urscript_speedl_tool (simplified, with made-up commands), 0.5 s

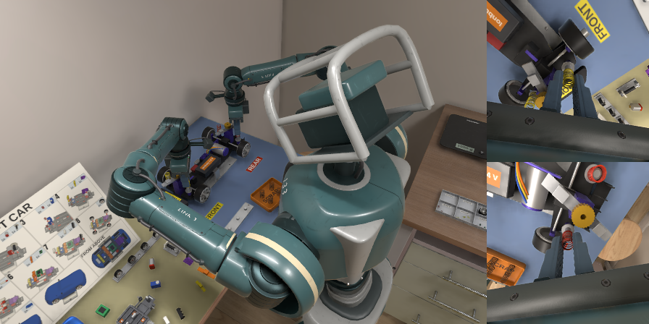R -54 814 995, 1 100 0, -4 0 100, 15. L -211 816 754, 0 100 1, 4 1 -100, 15. Base. Camera 938, -3 70 71, 100 4 0

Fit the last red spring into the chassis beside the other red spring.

right: speedl(in_tool([0.000, 0.000, 0.028, 0.00, 0.00, 0.00]), a=5)
right: rq_move(255)
left: speedl(in_tool([-0.001, 0.000, 0.027, 0.00, 0.00, 0.00]), a=5)
left: rq_move(255)
set_base([0.000, 0.000, 0.000])
